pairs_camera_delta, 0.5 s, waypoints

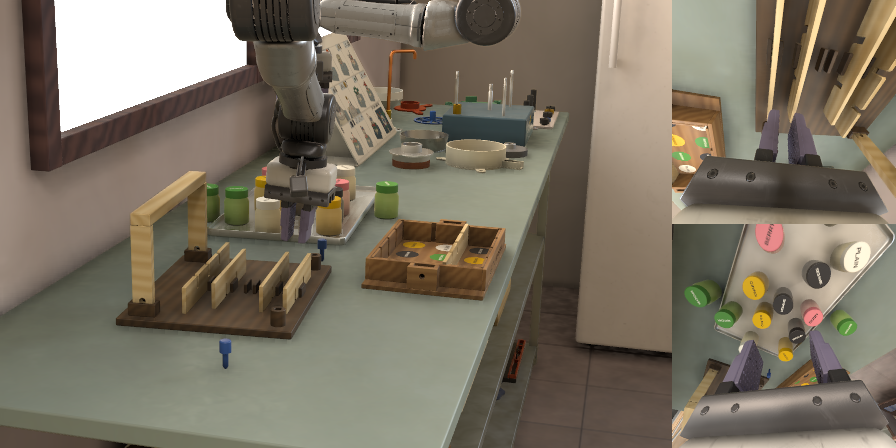R -61 -206 2021, -2 96 27, 86 -12 50, 59. L -58 11 1654, -10 96 28, -97 -15 17, 15. Base. Camera 539, 2 -96 -27

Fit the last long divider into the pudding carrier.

R: position x=+0 y=+0 z=+0 | L: position x=-112 y=+15 z=-40 rotation rx=+0.6 ry=-2.1 rz=+1.5 | base forward=+0 left=+0 turn_left=+0.0
